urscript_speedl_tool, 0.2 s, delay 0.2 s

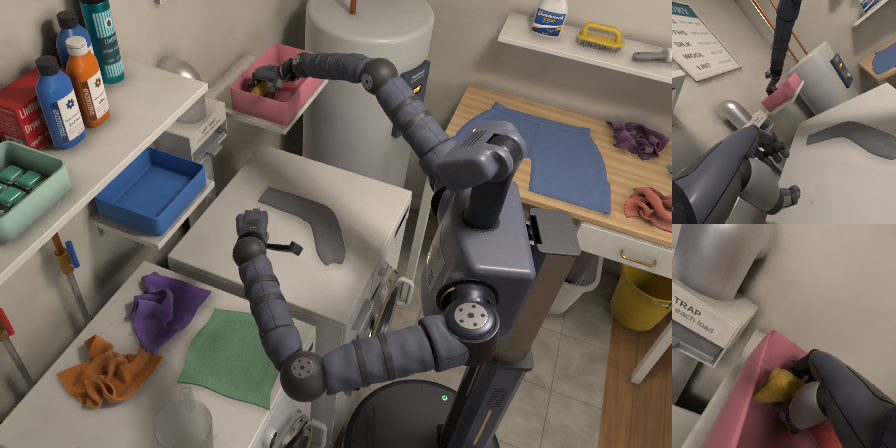R -179 1106 1651, -24 96 14, -84 -28 47, 15, tips 15 33 123, 21 62 125, 4 63 125, -12 60 122, -28 61 109. L -125 1133 1073, -2 90 43, 5 43 -90, 41, tips 15 -19 124, 21 -75 126, 4 -75 126, -13 -75 122, -28 -78 110. Base. Camera 2224, 4 71 70, 100 -6 0

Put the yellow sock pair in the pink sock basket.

speedl(in_tool([-0.001, -0.022, 0.006, 0.10, -0.03, -0.01]), a=5) # right
rq_move(254) # right
set_thumb([0.000, 0.000, 0.000]) # right
set_index([0.000, 0.000, 0.000]) # right
set_middle([0.000, 0.000, 0.000]) # right
set_ring([0.000, 0.000, 0.000]) # right
set_little([0.000, 0.000, 0.000]) # right
speedl(in_tool([0.000, 0.000, 0.000, 0.00, 0.00, 0.00]), a=5) # left
rq_move(145) # left
set_thumb([0.000, 0.000, 0.000]) # left
set_index([0.000, 0.000, 0.000]) # left
set_middle([0.000, 0.000, 0.000]) # left
set_ring([0.000, 0.000, 0.000]) # left
set_little([0.000, 0.000, 0.000]) # left
set_base([0.000, 0.000, 0.00])
